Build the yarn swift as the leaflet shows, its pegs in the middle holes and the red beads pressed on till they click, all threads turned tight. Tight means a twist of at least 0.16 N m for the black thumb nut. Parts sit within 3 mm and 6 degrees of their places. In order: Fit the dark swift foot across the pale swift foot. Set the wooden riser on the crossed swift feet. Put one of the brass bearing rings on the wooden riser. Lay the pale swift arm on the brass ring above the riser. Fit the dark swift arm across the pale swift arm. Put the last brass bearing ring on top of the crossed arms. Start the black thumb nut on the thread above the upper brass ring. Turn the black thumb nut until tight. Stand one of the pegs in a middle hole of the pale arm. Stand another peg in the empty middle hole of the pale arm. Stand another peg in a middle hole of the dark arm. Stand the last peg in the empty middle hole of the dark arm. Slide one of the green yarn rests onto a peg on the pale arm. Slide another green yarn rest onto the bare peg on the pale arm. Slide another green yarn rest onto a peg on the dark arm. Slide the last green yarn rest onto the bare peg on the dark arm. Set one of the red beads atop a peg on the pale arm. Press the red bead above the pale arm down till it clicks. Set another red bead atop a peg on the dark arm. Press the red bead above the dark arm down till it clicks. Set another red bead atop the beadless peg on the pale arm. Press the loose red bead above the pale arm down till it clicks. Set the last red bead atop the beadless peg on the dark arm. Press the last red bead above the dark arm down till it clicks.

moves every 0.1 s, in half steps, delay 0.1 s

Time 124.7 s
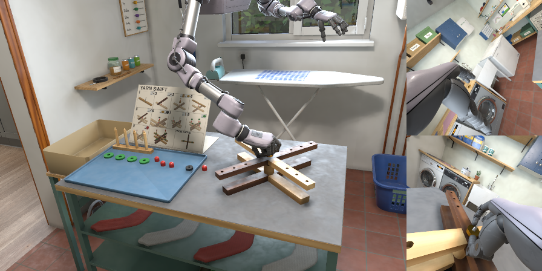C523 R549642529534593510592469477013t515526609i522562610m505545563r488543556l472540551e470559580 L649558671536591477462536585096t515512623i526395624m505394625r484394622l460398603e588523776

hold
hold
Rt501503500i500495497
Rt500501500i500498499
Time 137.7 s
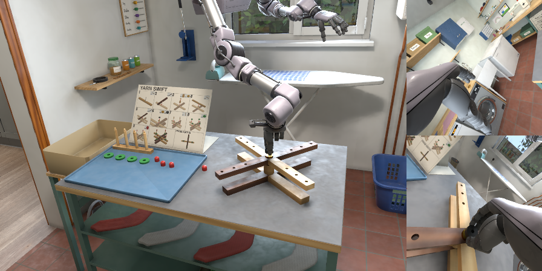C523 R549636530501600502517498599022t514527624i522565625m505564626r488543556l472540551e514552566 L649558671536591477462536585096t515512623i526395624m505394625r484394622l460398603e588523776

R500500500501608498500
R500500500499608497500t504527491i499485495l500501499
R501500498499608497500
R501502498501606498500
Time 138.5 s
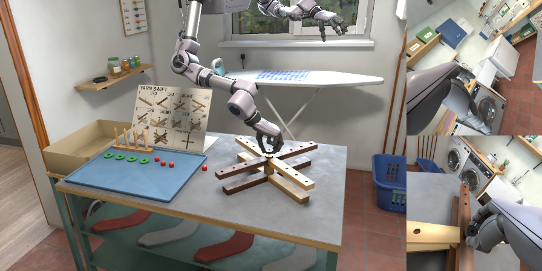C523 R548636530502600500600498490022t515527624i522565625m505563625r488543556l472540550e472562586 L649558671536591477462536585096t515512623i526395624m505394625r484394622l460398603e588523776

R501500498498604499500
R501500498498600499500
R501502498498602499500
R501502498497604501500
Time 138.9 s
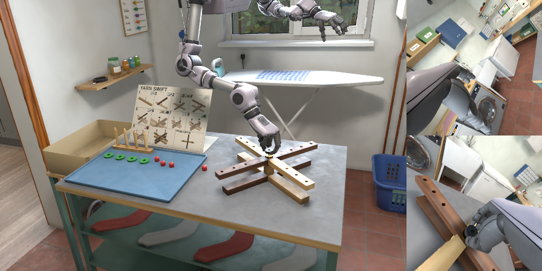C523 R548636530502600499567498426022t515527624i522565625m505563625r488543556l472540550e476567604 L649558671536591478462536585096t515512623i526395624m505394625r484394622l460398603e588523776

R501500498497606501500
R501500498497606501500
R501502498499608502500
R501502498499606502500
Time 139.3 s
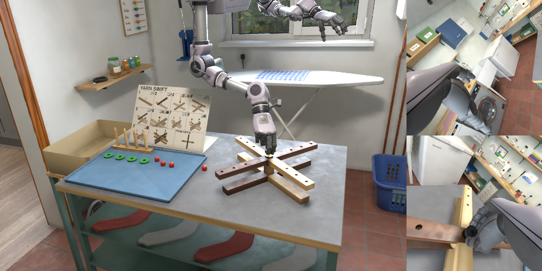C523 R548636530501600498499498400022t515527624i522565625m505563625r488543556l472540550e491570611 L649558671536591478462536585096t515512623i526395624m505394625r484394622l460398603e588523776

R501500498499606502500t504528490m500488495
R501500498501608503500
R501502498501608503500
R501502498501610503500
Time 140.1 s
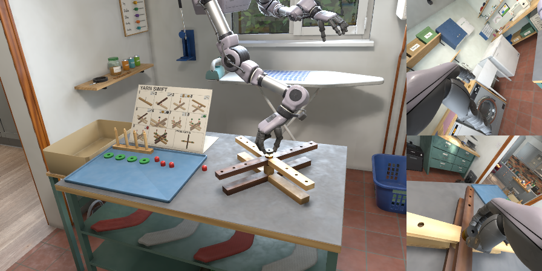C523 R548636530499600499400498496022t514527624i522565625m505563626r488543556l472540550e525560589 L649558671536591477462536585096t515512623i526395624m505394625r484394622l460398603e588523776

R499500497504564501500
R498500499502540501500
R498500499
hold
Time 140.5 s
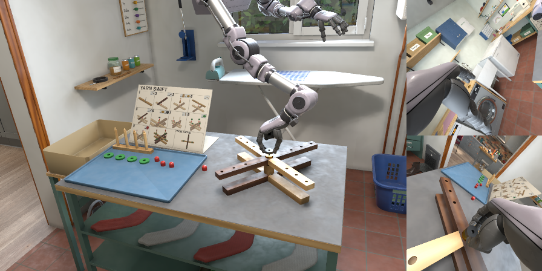C523 R548636530498600501409498542022t514527624i522565625m505564626r488543556l472540550e532552578 L649558671536591477462536585096t515512623i526395624m505394625r484394622l460398603e588523776

hold
Rt503517495i499491497m500492497
Rt500503500i500498500m500498500
R498500499500502500500t500499500i500501500m500501500
hold
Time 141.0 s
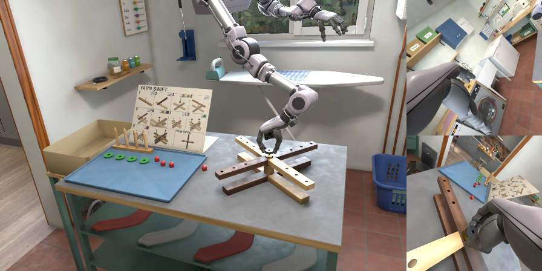C523 R548636530498600501410498543025t514525625i522566626m505564626r488543556l472540550e532552578 L649558671536591477462536585096t515512623i526395624m505394625r484394622l460398603e588523776

Ri500501500m500501500
Rt500500499i500501500m500501500
Rt500497500i500504500m500504500
Rt501494500i501507500m500510499r500499504l500498504
Rt501493500i501507500r500499505l500499504
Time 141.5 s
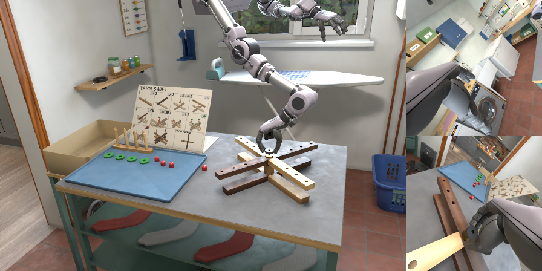C523 R548636530498600501410498544031t514522624i522569625m505568626r488542556l472540551e532552578 L649558671536591477462536585096t515512623i526395624m505394625r484394622l460398603e588523776

Rt501497500i500504500m500505500r500499506l500499504
Rt501500500r500499505l500499505
Rm500499500r500499505
R500500500500492500500t500501500l500499503
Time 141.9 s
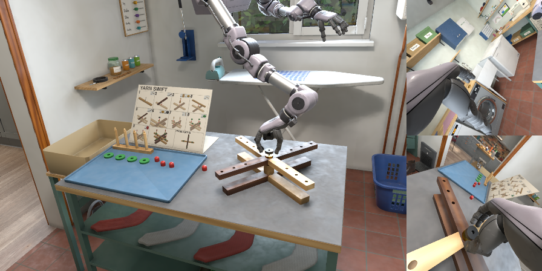C523 R548636530498600501410498544041t515518624i523574625m505575626r489541563l473538557e532552578 L649558671536591477462536585096t515512623i526395624m505394625r484394622l460398603e588523776

R502500501500472500500
R502502501500446500500
R502502501500422500500l500500501
R500502500500406500500
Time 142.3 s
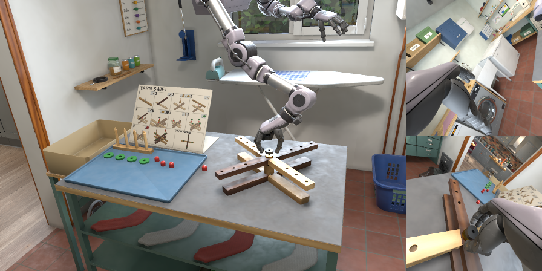C523 R548636530498600501402498518040t515519624i523574625m505574625r489540566l473538559e530555582 L649558671536591478462536585096t515512623i526395624m505394625r484394622l460398603e588523776

R499500502498398499500
R499500502498396499500
R499500502498394499500
R500500500498394499500
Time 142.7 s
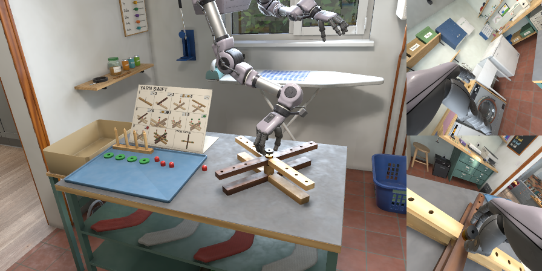C523 R548636530498600500414498449040t515519624i523574625m505574625r489540566l473538560e518565598 L649558671536591478462536585096t515512623i526395624m505394625r484394622l460398603e589523776

R500500500498394499500
R500500500498394499500
R500500500499396497500
R499500502501394498500
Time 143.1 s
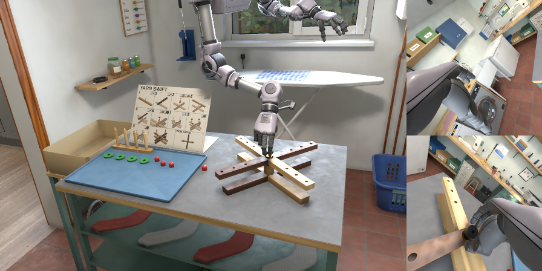C523 R549636530499600499472498404040t515519624i523574625m505574625r489540566l473538560e501570609 L649558671536591477462536585096t515512623i526395624m505394625r484394622l460398603e589523776

R498500499501392498500
R498500499501392498500
R499498497499396497500
R499498497501394498500
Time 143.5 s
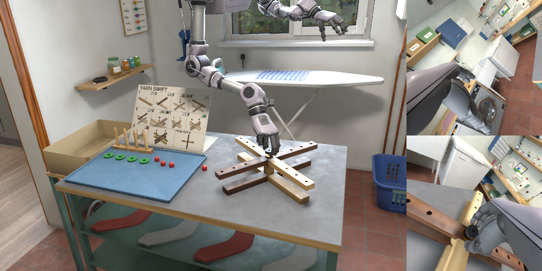C523 R548636530499600499546499411040t515519624i523574625m505574625r489540566l473538560e483569609 L649558671536591477462536585096t515512623i526395624m505394625r484394622l460398603e589523776

R499498497501396498500
R501498498501394498500
R501498498503392499500
R501498498503394499500
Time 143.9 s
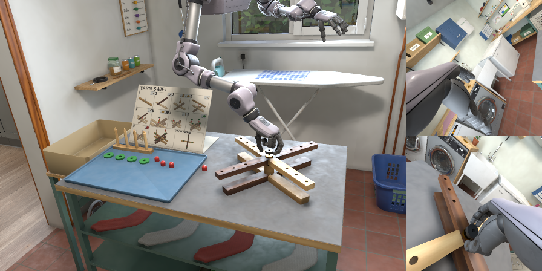C523 R548637530500600498594499466040t515519624i523574625m505574625r489540566l473538560e472565596 L649558671536591477462536585096t515512623i526395624m505394625r484394622l460398603e588523776

R501496496503396499500
R501498498503392499500
R501496496504394501500
R501496496504396501500
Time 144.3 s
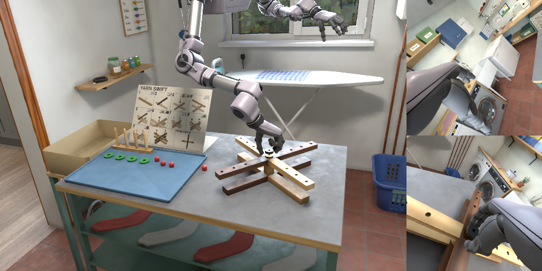C523 R548637530501600498592500540040t515519624i523574625m505574625r489540566l473538560e477560579 L649558671536591477462536585096t515512623i526395624m505394625r484394622l460398603e588523776

R503498499502394501500
R503498499502394501500
R503498499501398503500
R502496501501408503500
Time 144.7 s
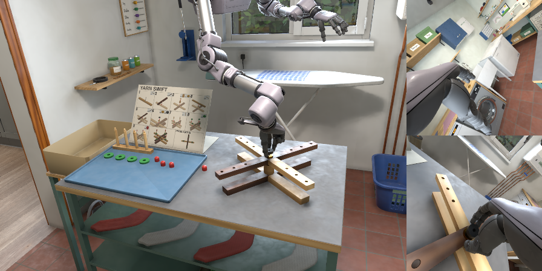C523 R548637529501600499540500592040t515519624i523574625m505574625r489540566l473538560e500557569 L649558671536591478462536585096t515512623i526395624m505394625r484394622l460398603e588523776

R502496501501426503500
R502496501501450503500
R500498500501474503500
hold
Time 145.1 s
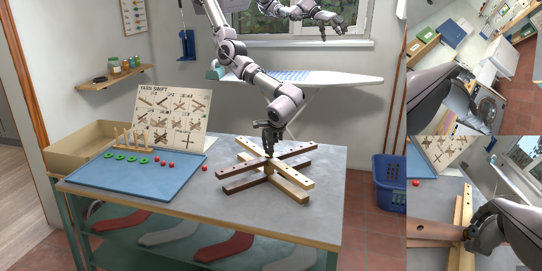C523 R548636529501600500494500600040t515519624i523574625m505574625r489540566l473538560e519551566 L649558671536591478462536585096t515512623i526395624m505394625r484394622l460398603e588523776

hold
hold
R502498501t500502500i500497500m500497500
Rt500505500i499495500m500495500
Ri499495500m500495500
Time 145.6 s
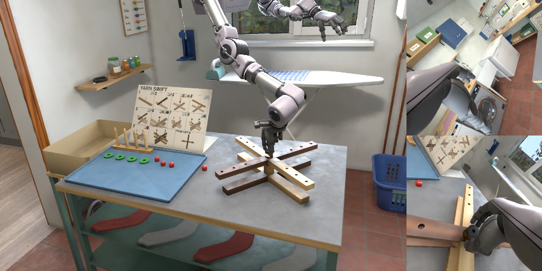C523 R548636530501600500492500600039t515519624i523574625m505573625r489540566l473538560e520550566 L649558671536591477462536585096t515512623i526395624m505394625r484394622l460398603e588523776

Rt500504500i499494500m500495500
Rt500504500i499494500m500495500
Ri500497500m500497500
Rt500504500i500500499m500500499
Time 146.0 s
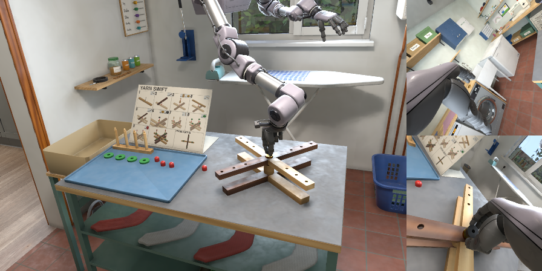C523 R548636530500600500492500600028t515525624i522567626m505568626r489540566l473538560e520550566 L649558671536591477462536585096t515512623i526395624m505394625r484394622l460398603e588523776

Rt500502500i500496499m500498499
Rt501510498i499492498m500493498r500500499l500500498
Rt502517495i499487497m500488496r500500497
R501500498500508500500t502521493i499487496m500488495l500500497
R501500498500530500500r500500497
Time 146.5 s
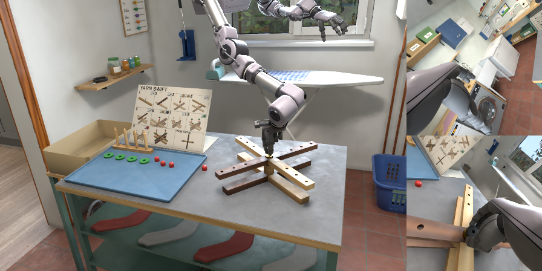C523 R548636530500600500492500600023t515527624i522565625m505566625r489540564l473538558e520550566 L649558671536591478462536585096t515512623i526395624m505394625r484394622l460398603e588523776

R501500498498554499500m500489496r500500497l500500498
R501500498498578499500l500500498
R501500498500596500500r500500497l500500498
R501500498501606498500
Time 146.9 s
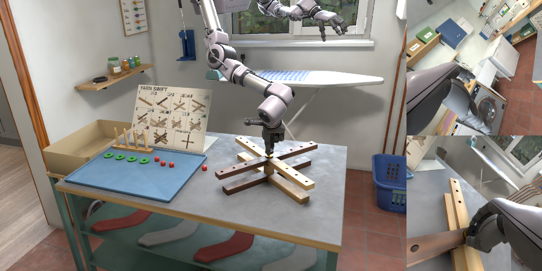C523 R548636530500600500535501594022t515528624i522565625m505566625r489540560l473538555e509555568 L649558671536591477462536585096t515512623i526395624m505394625r484394622l460398603e588523776

R501500498499608497500r500501497l500501498
R501500498499608497500
R501500498501608498500
R501500498501606498500r500501499l500501498
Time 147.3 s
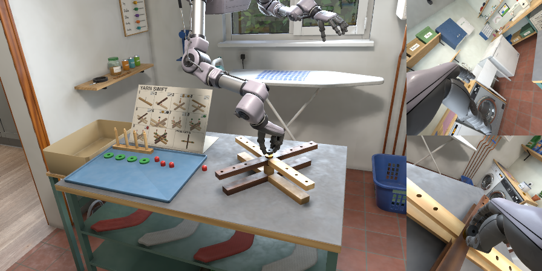C523 R548636530499600500590501544022t515528624i522565625m505566625r488541557l473539553e484560575 L649558671536591477462536585096t515512623i526395624m505394625r484394622l460398603e589523776

R501500498499608497500
R501500498499608497500
R501500498498608499500
R501500498498606499500
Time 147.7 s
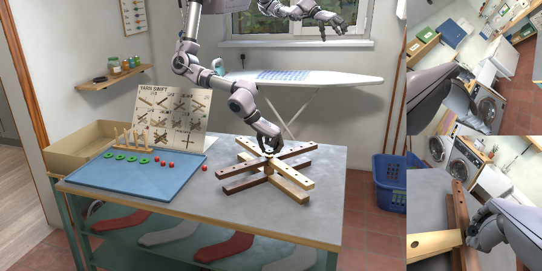C523 R548636530500600501598500479023t515528624i522565625m505566625r488542556l472539551e472563589 L649558671536591478462536585096t515512623i526395624m505394625r484394622l460398603e588523776

R501500498498606499500
R501500498497608501500
R501500498499608502500
R499500497499606502500
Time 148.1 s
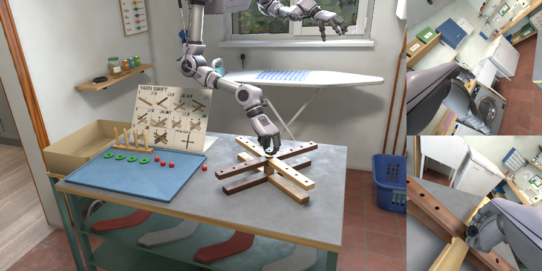C523 R549636530501600501548500412022t515528624i522565625m505566625r488542556l472539551e479568606 L649558671536591478462536585096t515512623i526395624m505394625r484394622l460398603e588523776

R499500497499606502500
R499500497499606502500
R498500499499606502500
R498500499499606502500
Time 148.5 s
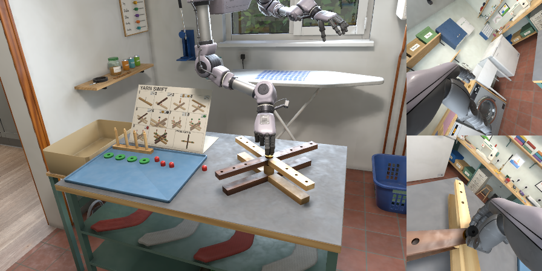C523 R549636530501600501476501403023t515527624i522565625m505565625r488542556l472539551e495570610 L649558671536591478462536585096t515512623i526395624m505394625r484394622l460398603e588523776

R498500499499608502500
R498500499500606500500
R498500499502608501500
R498500499502606501500
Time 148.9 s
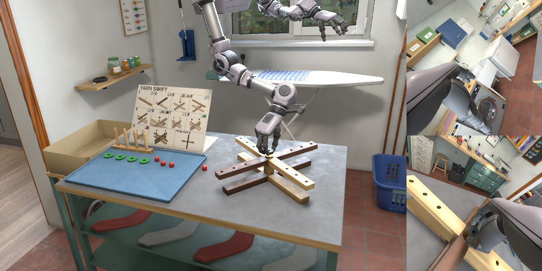C523 R549636529501600499415501448022t515527624i522565625m505565625r488542556l472539551e513567602 L649558671536591477462536585096t515512623i526395624m505394625r484394622l460398603e588523776

R498500499502604501500
R498500499502602501500
R498500499502594501500
R500500500500576500500
